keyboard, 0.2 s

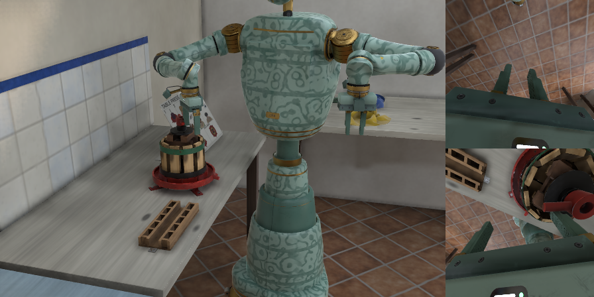R -127 556 1715, 1 100 0, -39 0 92, 110. L 409 495 1452, 0 100 1, 100 0 -8, 32. Base. Camera 821, -1 35 94, 100 2 0

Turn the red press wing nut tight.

R> a29 s2 x1
